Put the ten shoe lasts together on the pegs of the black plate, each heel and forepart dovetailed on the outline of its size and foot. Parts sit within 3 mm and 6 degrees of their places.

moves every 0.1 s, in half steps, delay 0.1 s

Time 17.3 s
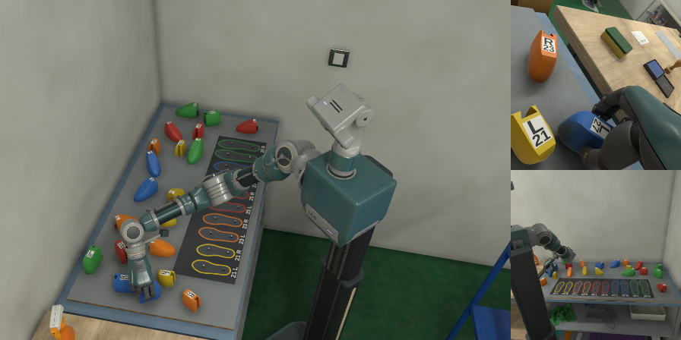C543 R433865494501600502535501406035t515522624i524572625m506572625r490540563l479539557e490801552

R508404507r500500497
R521408531500502500500r500500497l500500498
R534428557500506500500
R546458578501508498500r500501497l500500498
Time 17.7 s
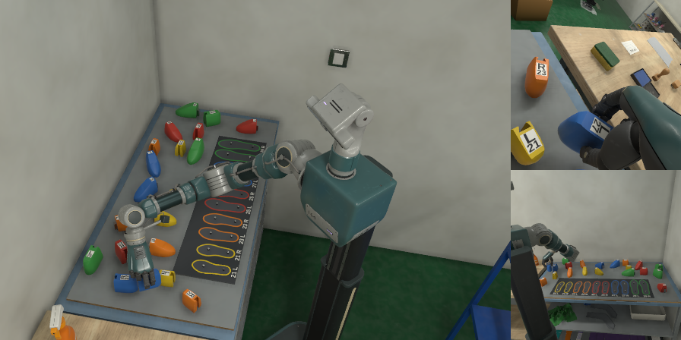C543 R434847497500600502534501406035t515522624i523571625m505572625r490540560l479540554e490797561

R553480589499510497500
R554494592498510499500
R552498591500510500500i498482495r500501499l500501499
R552498591501510498500e566478569
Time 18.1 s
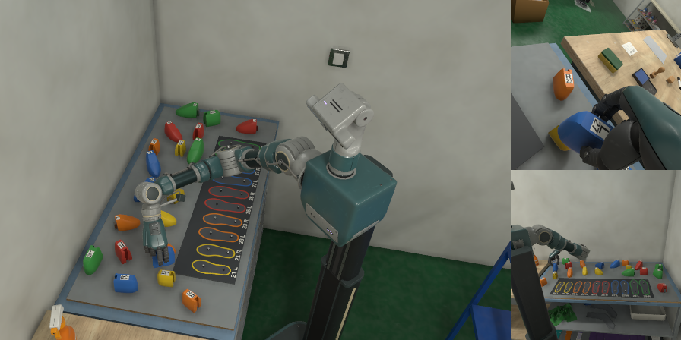C543 R444841515500600501527501404035t515522624i523571625m505572625r490541557l479540552e502791582

R552498591501508498500e572484558
R554500592500508500500t502535487r499501499l500501499
R553500594502510501500
R551500593503510499500
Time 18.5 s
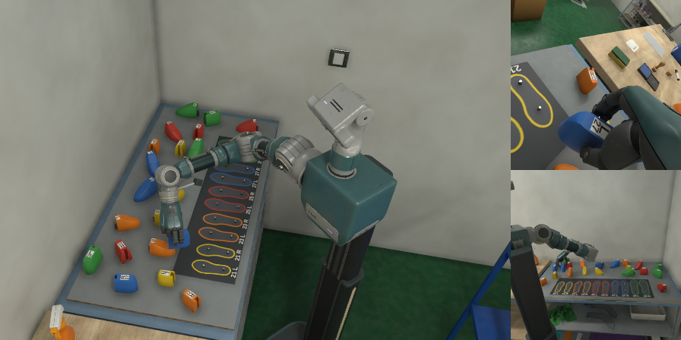C543 R455841535500600500521500402035t515522624i523571625m505572625r490542556l478541551e518787595

R551498593501510498500
R551500593500510500500
R552500591502508501500
R552500591503508499500
